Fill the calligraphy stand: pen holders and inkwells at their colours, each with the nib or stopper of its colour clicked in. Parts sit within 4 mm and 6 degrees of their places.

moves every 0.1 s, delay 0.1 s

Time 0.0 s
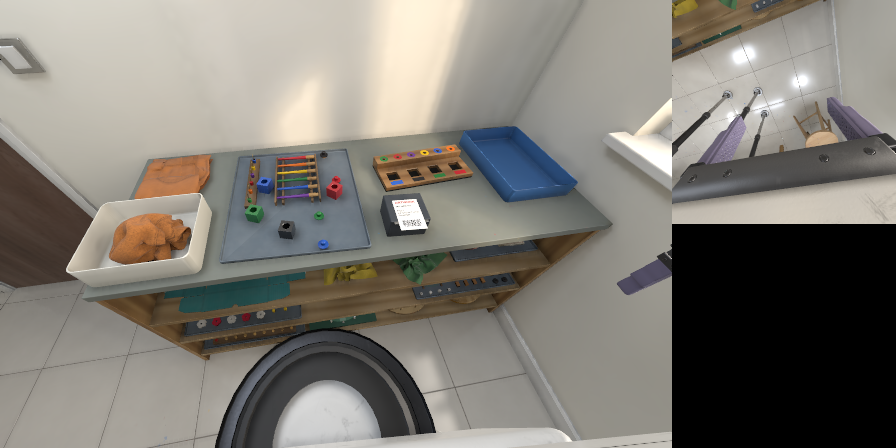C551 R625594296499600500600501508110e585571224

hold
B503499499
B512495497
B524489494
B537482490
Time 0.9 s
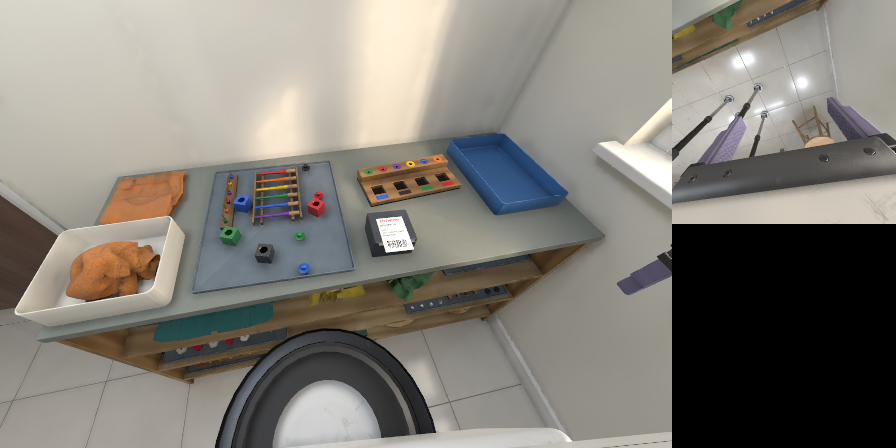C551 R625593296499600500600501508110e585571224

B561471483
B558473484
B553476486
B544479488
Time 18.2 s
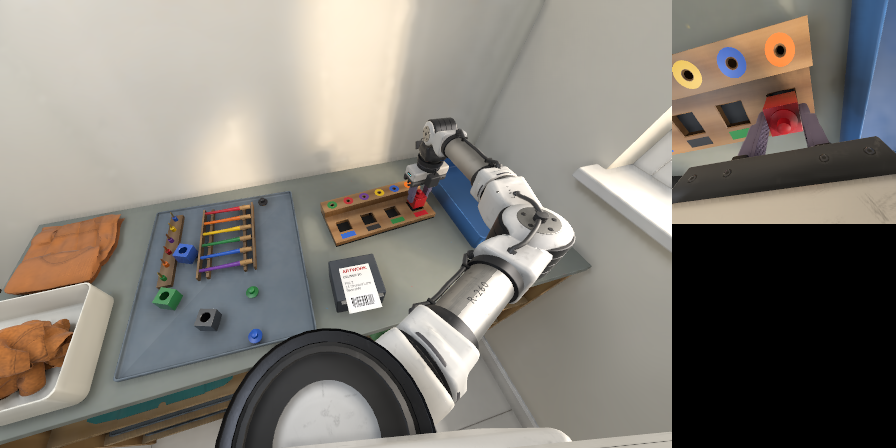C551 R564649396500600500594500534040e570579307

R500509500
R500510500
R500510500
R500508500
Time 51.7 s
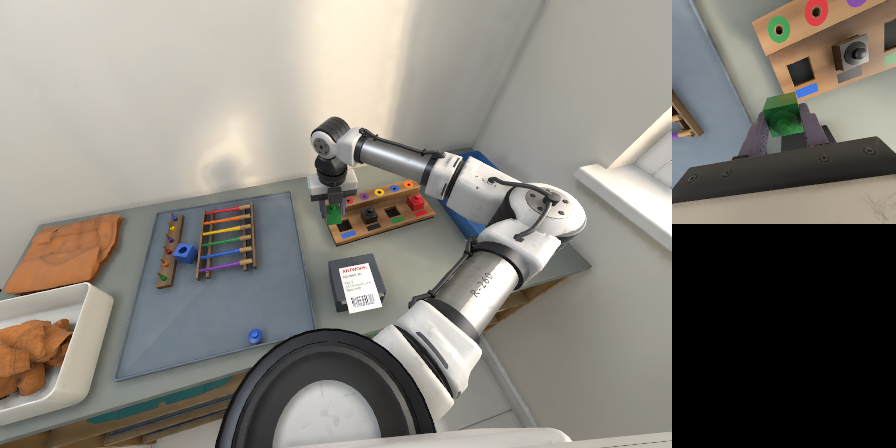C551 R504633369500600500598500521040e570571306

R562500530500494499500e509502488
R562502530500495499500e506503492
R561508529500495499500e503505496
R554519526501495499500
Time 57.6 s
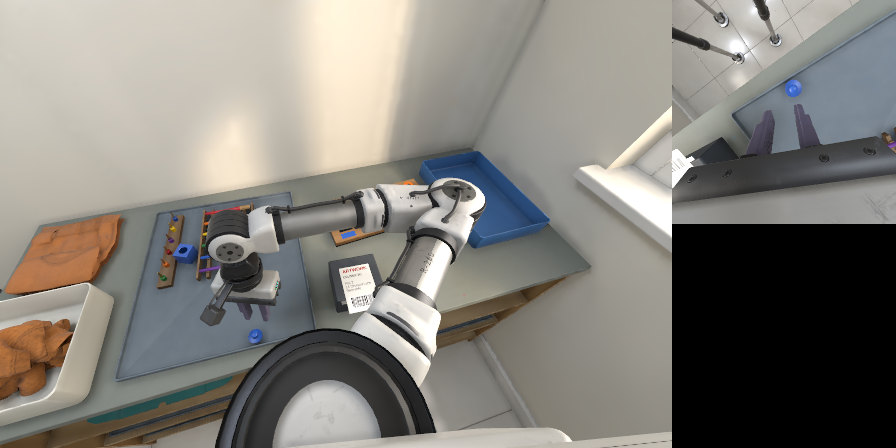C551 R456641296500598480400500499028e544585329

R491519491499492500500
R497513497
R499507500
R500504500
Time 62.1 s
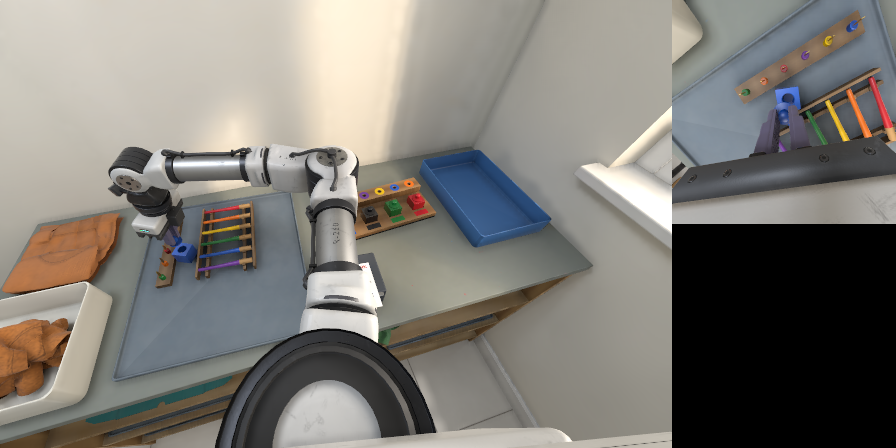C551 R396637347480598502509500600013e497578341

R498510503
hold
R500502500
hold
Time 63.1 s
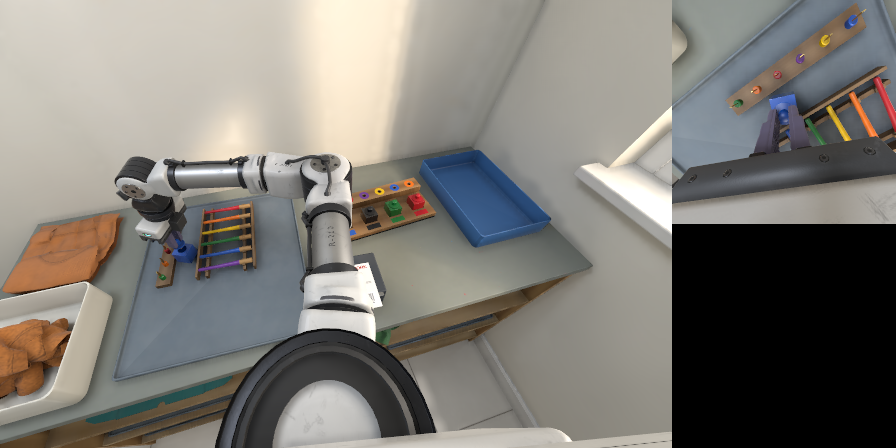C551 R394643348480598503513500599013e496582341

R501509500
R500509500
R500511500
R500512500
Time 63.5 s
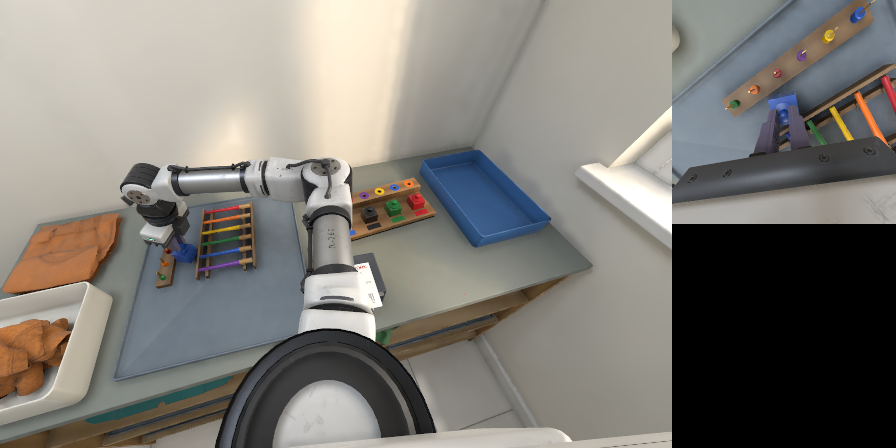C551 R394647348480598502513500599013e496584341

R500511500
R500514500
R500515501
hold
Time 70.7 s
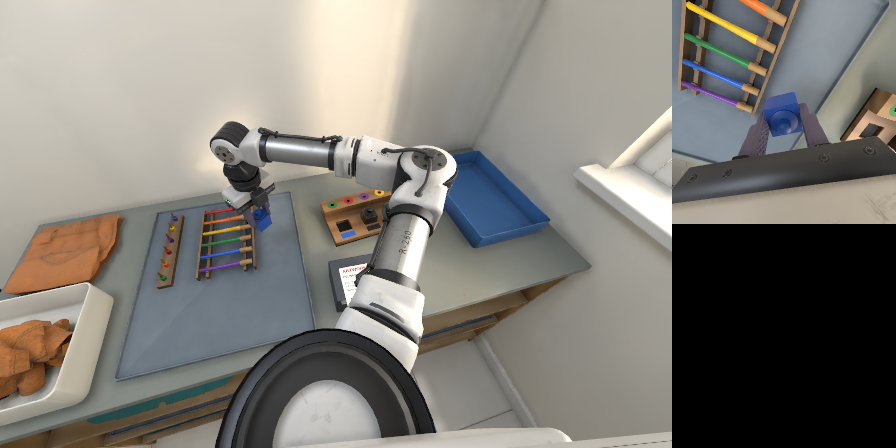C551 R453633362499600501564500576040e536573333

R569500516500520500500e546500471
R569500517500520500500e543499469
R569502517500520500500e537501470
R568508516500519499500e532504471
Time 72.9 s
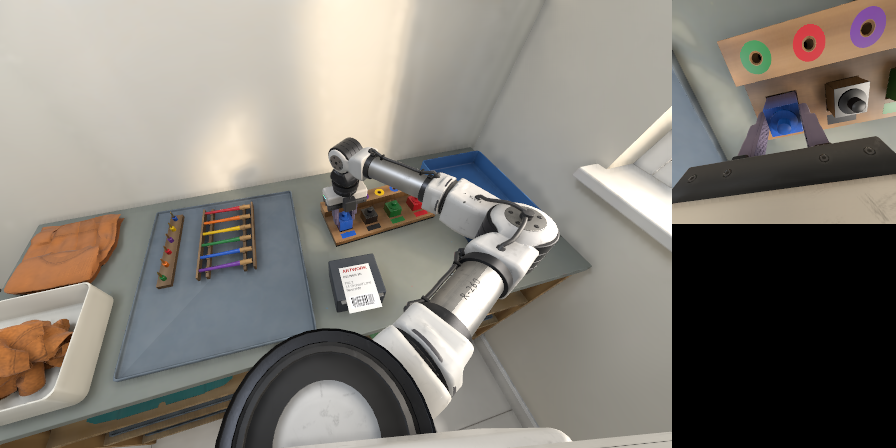C551 R506651375500600500594500534040e567582310

R500508500
R500504500
hold
hold
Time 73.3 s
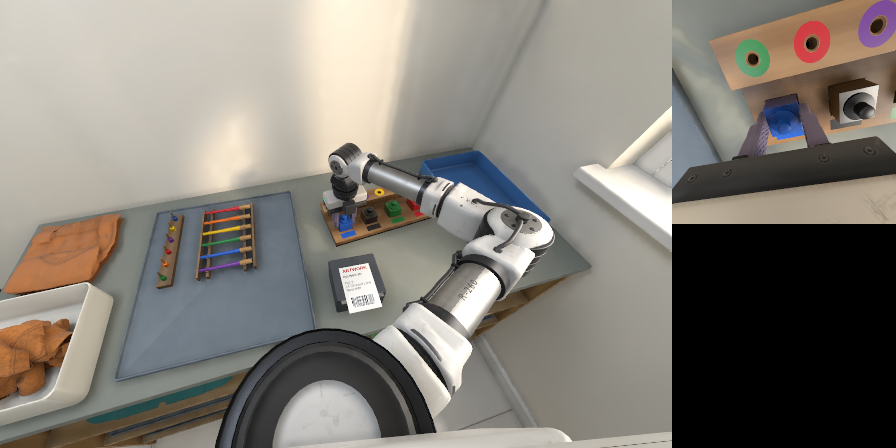C551 R506654375500600500594500534040e567583310

R500501500501500500518
hold
hold
hold
hold
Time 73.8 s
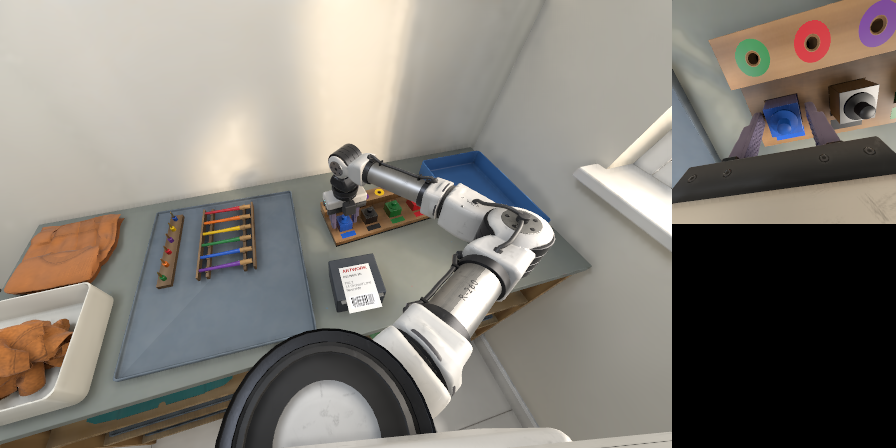C551 R506654375500600501594500534058e567583310

hold
R500495500
R500486500e500489501
R494473500498503500500
R484462500495509499500
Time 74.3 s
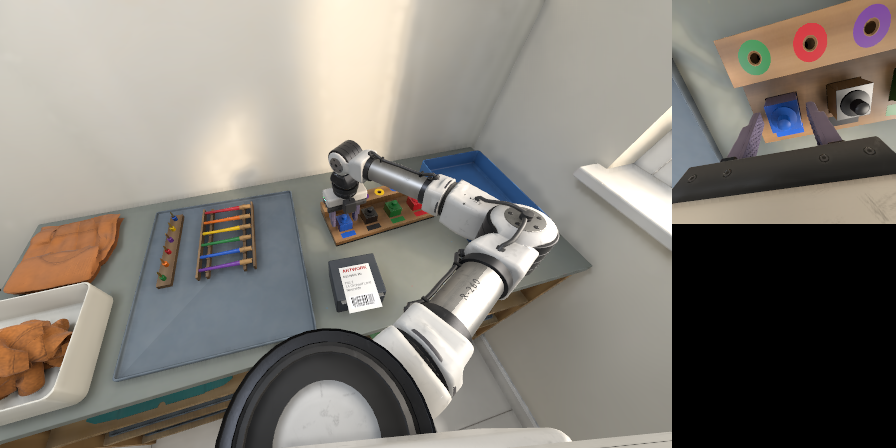C551 R505648375500600500595500533058e567579310

R469463501492518498472
R456475501488526498500
R447489501486530499500
R443497500485532501500e458502533
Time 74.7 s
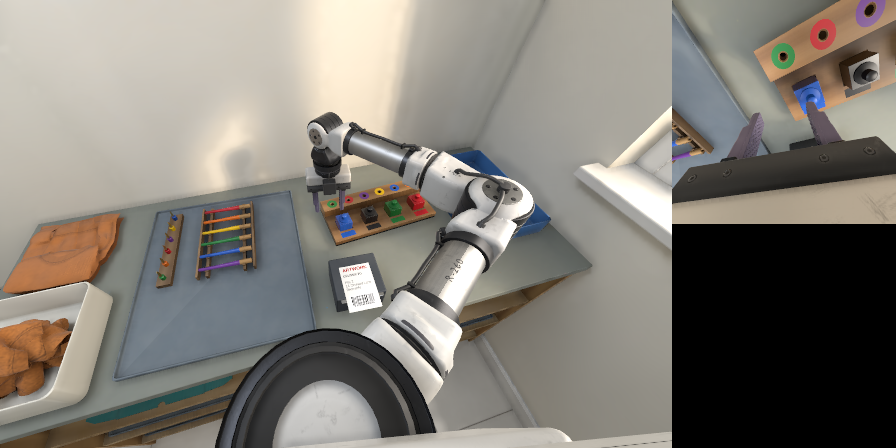C551 R492637375501599488600500507058e559575318

R443499500485532503500e461505527
R443499501486532504500e463508523
R442501502486532506500e467516518
R441499503487532507500e471517514
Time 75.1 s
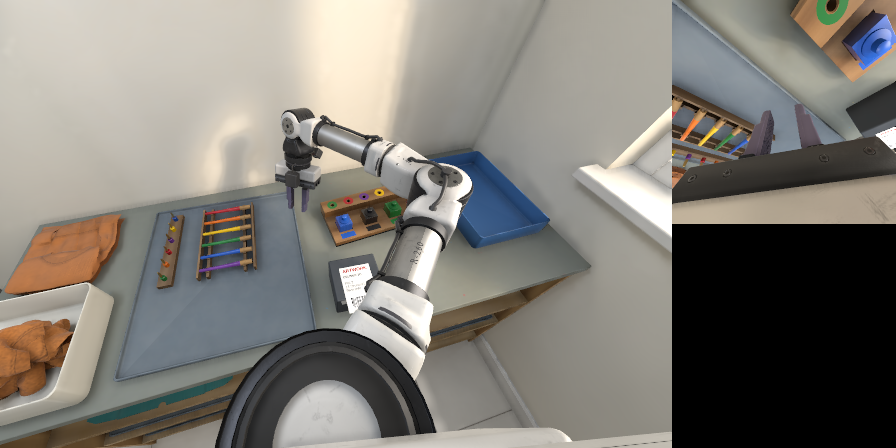C551 R470638375489595469593500464030e543578330

R441498504488532509500e478516509
R440499504489532510500e484518505
R440499505490532512500e488519503
R440500506491532513500e491521501
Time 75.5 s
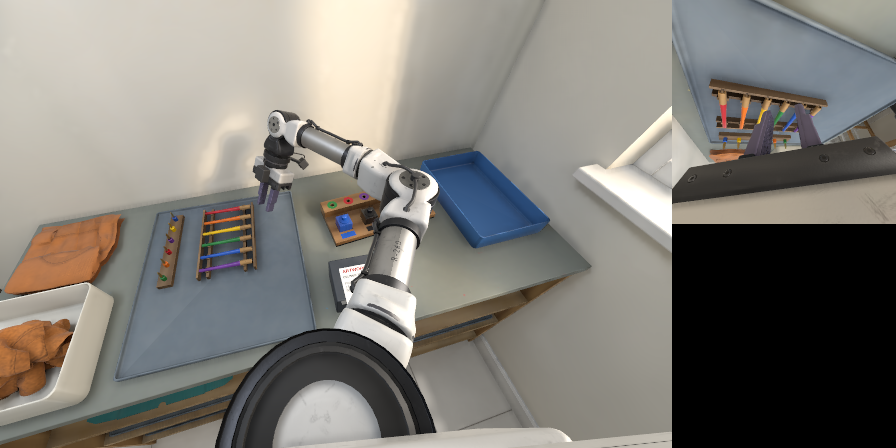C551 R443637377459584465564499423030e531587334

R443504507493531514500e496522498
R446510507495529514500
R457516507497524511500
R473520505499516507500
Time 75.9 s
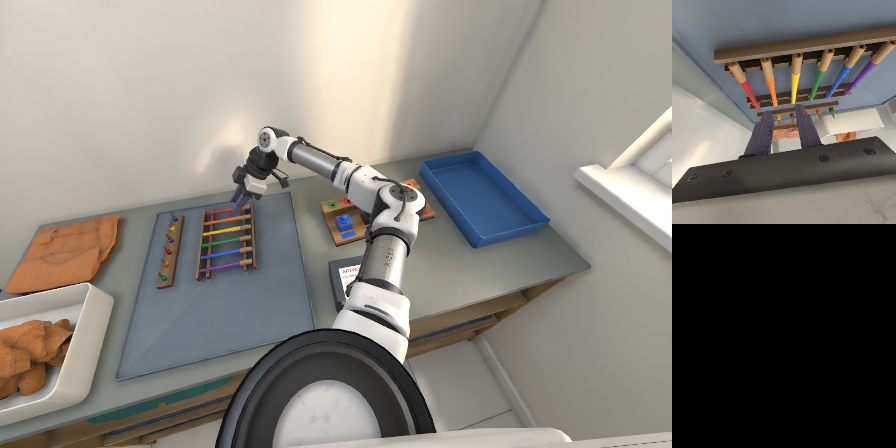C551 R423640379437574477533499406030e529594334

R487518503500508504500
R496512501
R499507500
hold
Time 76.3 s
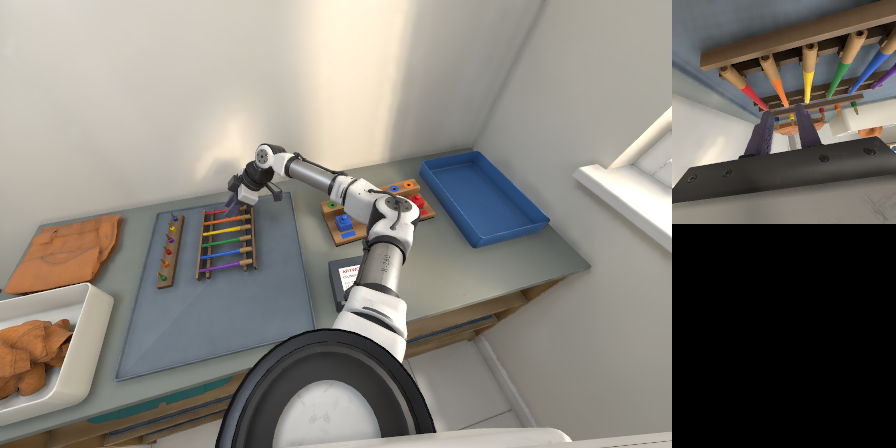C551 R418646380431571483523500403030e528601333

R501502500
hold
hold
hold
R501493500
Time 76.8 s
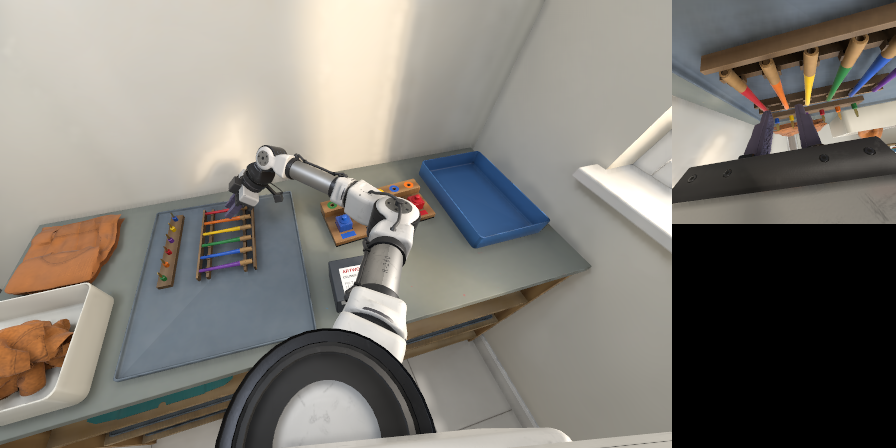C551 R418647380431571483523500403030e528601333

R501487501
R501488501
R499497500500499500500
R499505500e498499501
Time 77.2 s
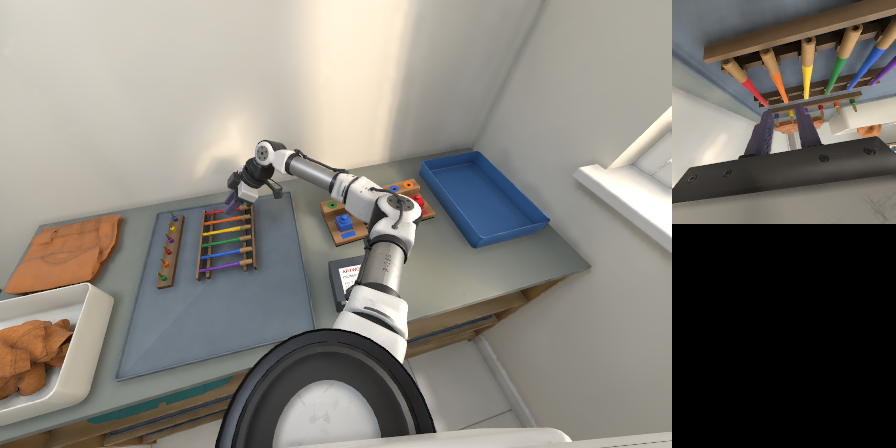C551 R418643380431571483524500403030e529599333

R499509500
R500507500
R500505500
R500503500
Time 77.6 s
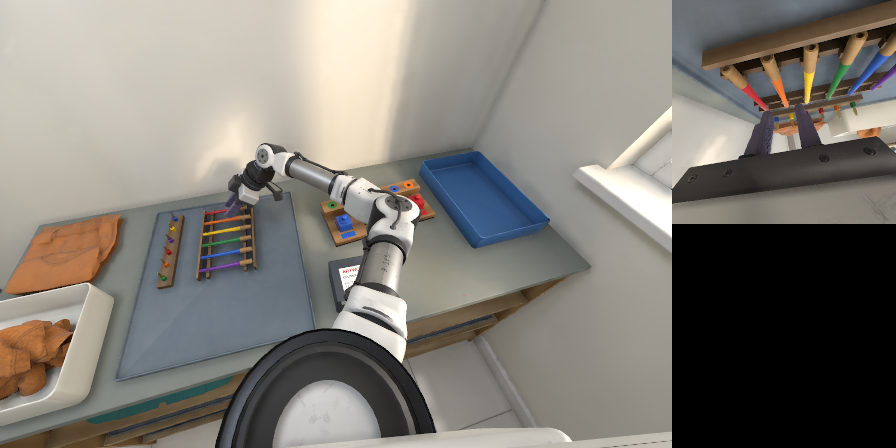C551 R418646380431571483524500403030e528600333

hold
hold
hold
R500508501
R500516501
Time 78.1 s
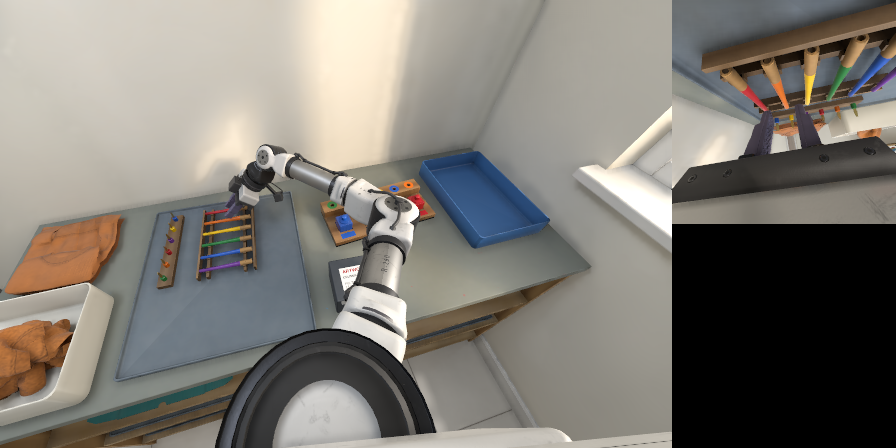C551 R418647380431571483524500403030e528600333

R500523500
R500523500
R500519500
R500512500
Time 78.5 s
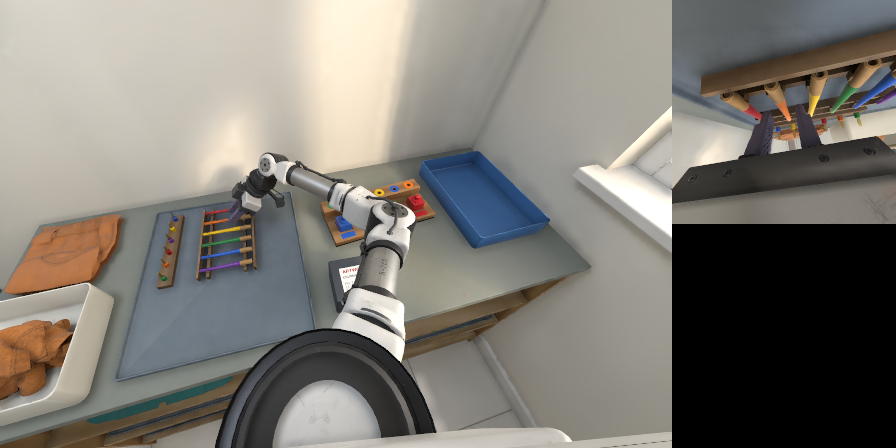C551 R418655380431571483524500403030e526606332

hold
hold
hold
R500500500500500500470
hold
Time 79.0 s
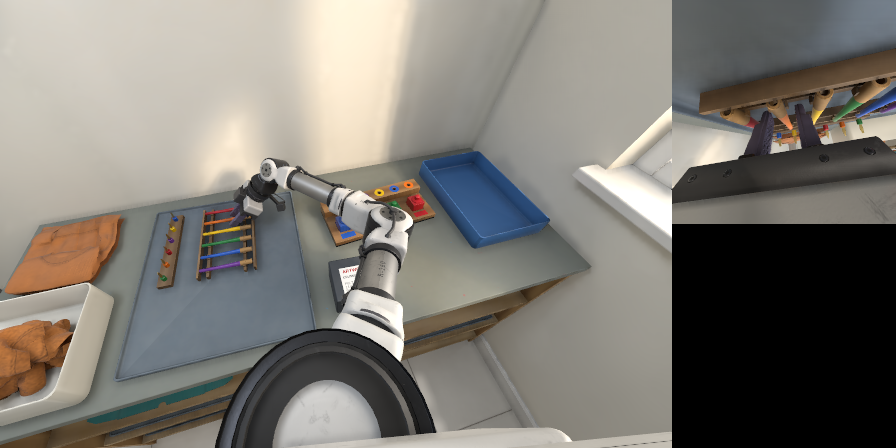C551 R418657380431571483524500403030e526606332

hold
hold
hold
hold
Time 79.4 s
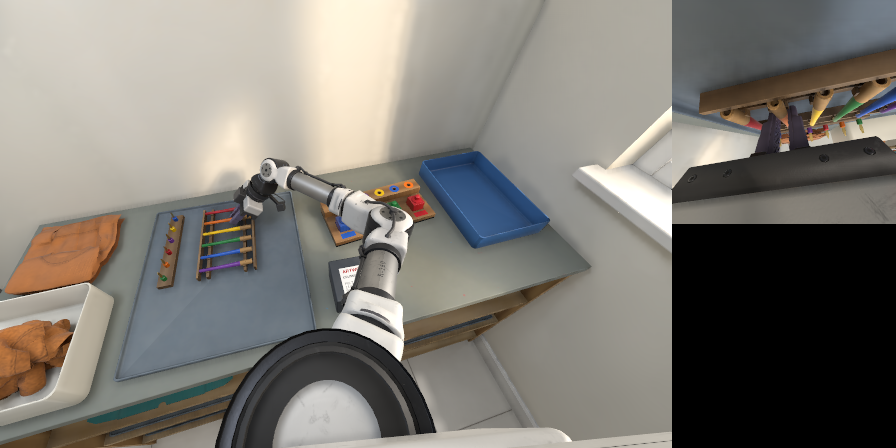C551 R418657380431571483524500403011e526606332

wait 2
R500490500e503491502
R502478501500499499500
R509462502501498497500
R518452502502495495500
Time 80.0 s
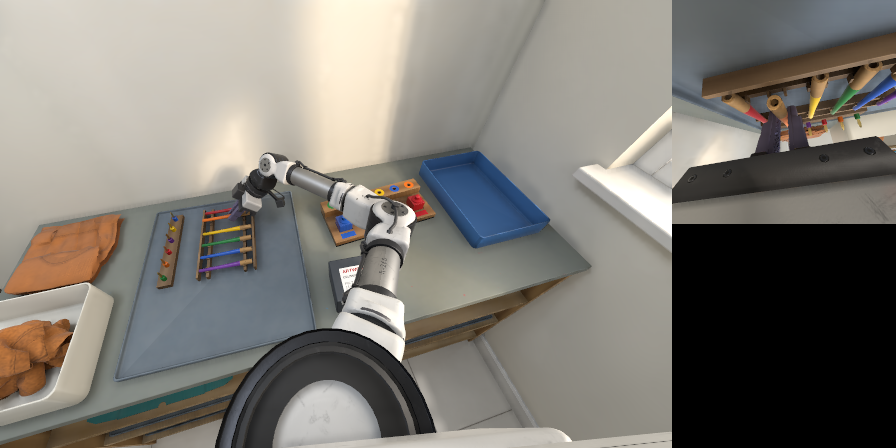C551 R419650381433572482525500403011e528601333

R534451505503491490500e511459505
R549457508504487486500e510456504
R561467511506485483500e510456502
R568476512508483481500e511459499
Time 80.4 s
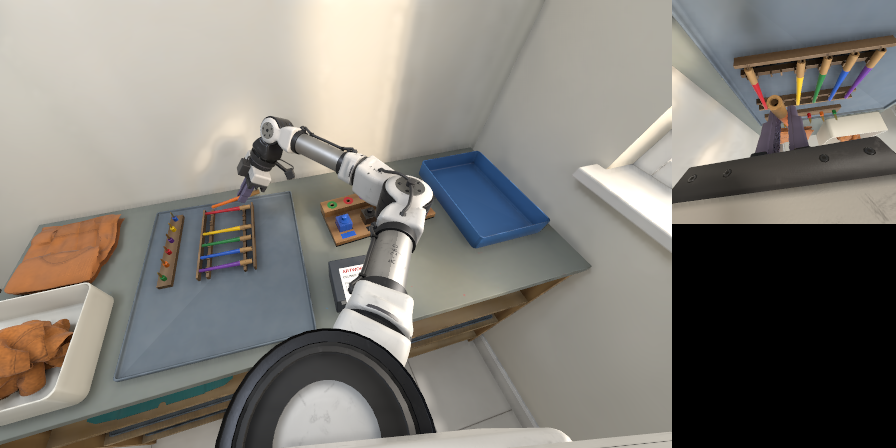C551 R434634383446581479537501407011e531589334

R572483514510482480500
R573487515511481480500
R574489516513481481500e518470490
R575490517514481481500e521471487
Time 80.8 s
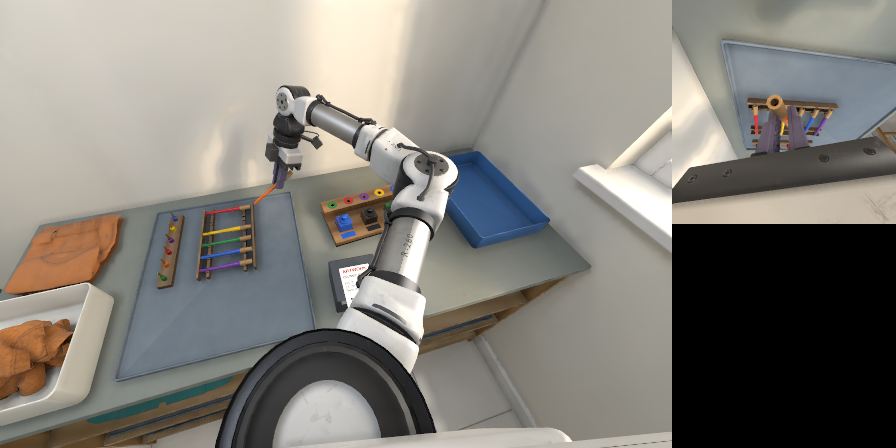C551 R462627388474595481559501419011e537575333

R575491517515481482500e525473483
R574492518516481483500e528479480
R574493519517481485500e532483476
R573493519518481486500e535486472
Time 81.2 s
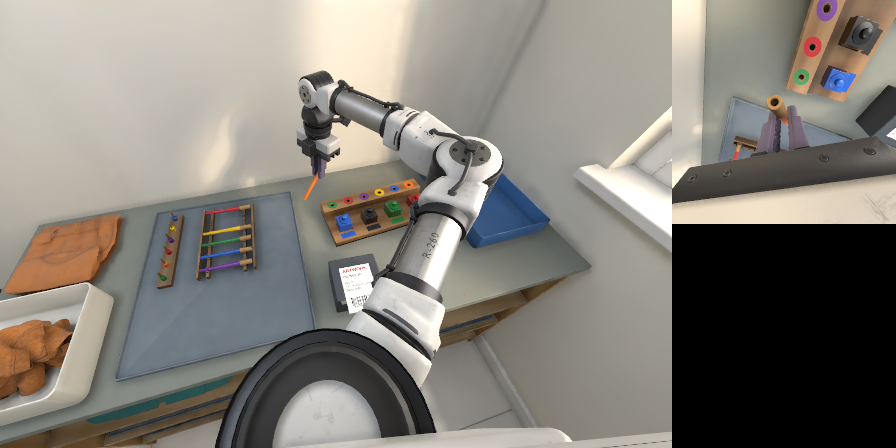C551 R491623395499600499578500438011e546564326

R572494519519481487500e537489468
R570494519520481489500e538493464
R570495519521482490500e539499460
R569494519521482492500e538506458
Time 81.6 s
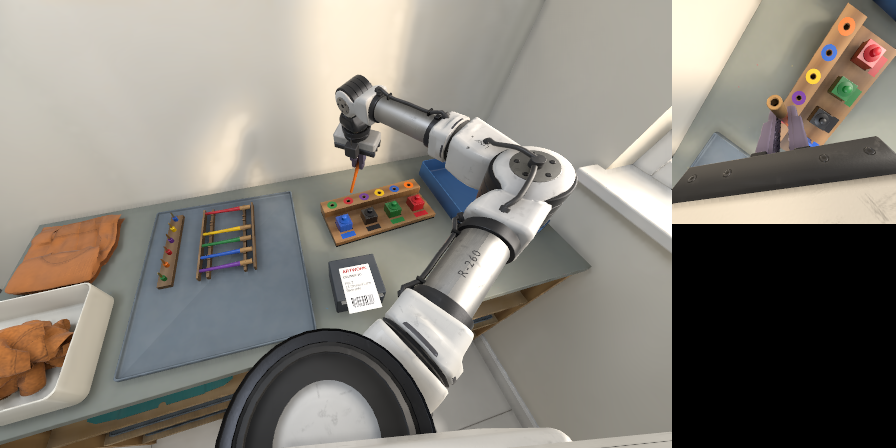C551 R523621404512594531593500463011e565560310

R568494519521481493500e537513455
R567496519522481495500e534519454
R563500517521482496500e529524457
R556505515519485497500e523530462
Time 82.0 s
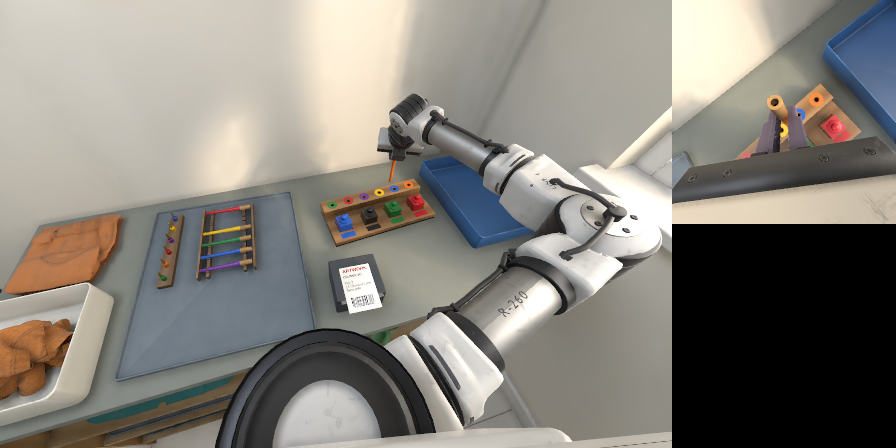C551 R547619411508582557599500486011e575564297

R540511511514489499500e514528476
R524516507509493500500
R510514503
R503509501
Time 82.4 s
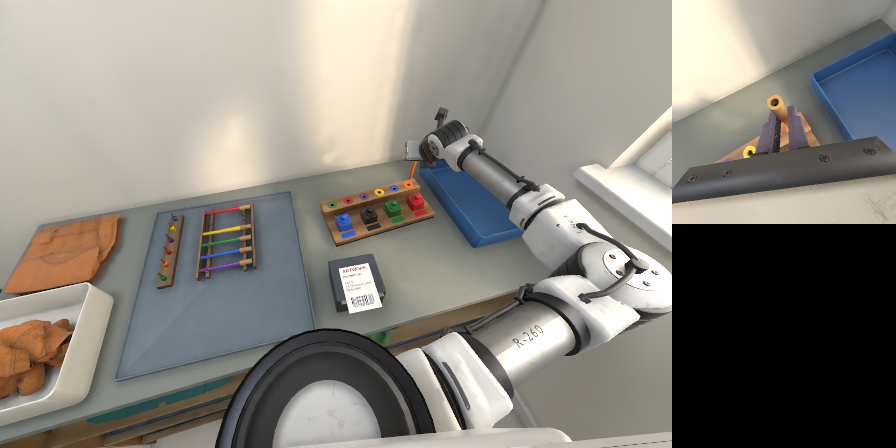C551 R561624415500571571600500500011e582576286

R500504500
R499502500
R500501500
hold
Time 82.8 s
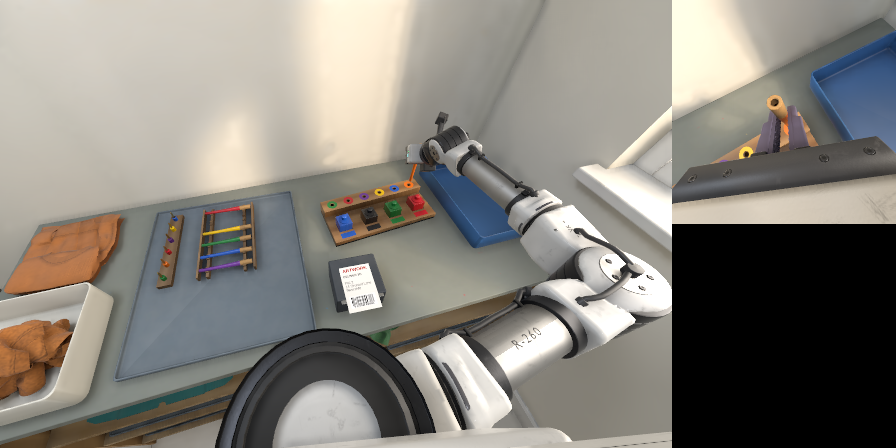C551 R561625415500571571600500500011e582576286

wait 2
R499504501
R499508502
R499510502
R500510501
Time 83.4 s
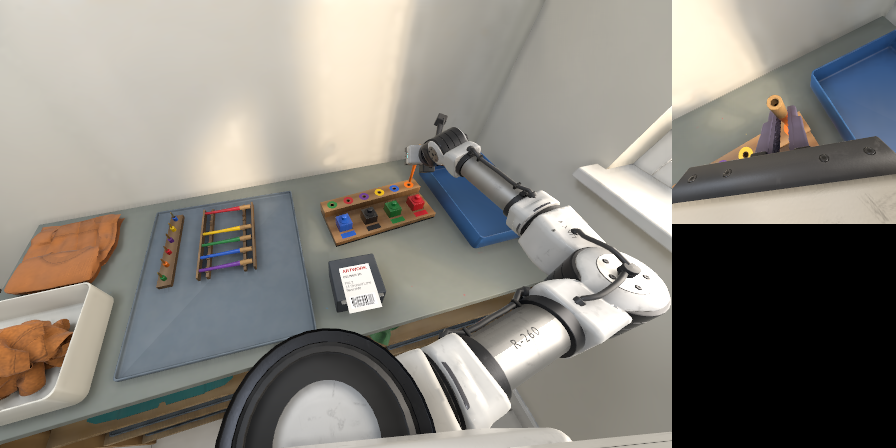C551 R561627415500571571600500500011e582577286

R500512500
R500514500
R500517500e499507501
R500519500e499509501
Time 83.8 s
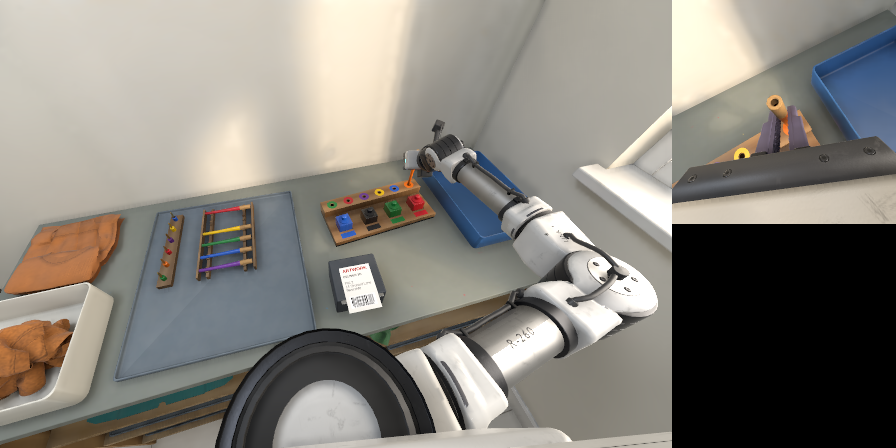C551 R561632416500571571600500500011e582581287

R500518500e499509501
R500515500e499508501
R500508500e500502499
R500505500
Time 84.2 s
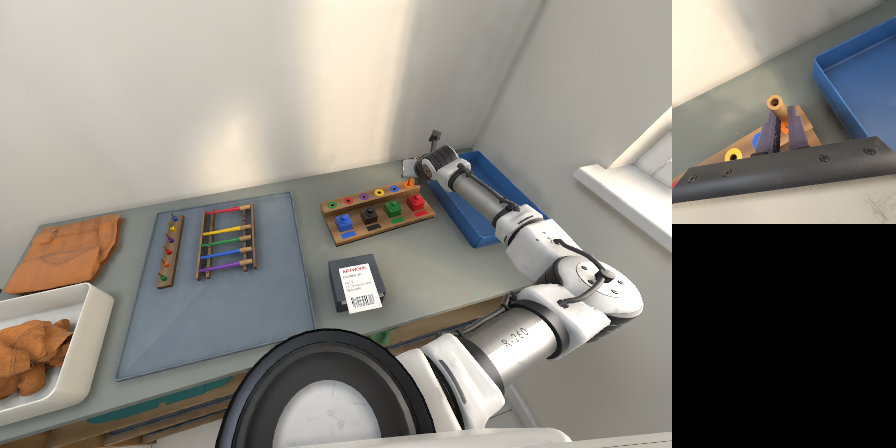C551 R561639416500571571600500500011e581584287

R500502500
hold
hold
R500501500500500500519
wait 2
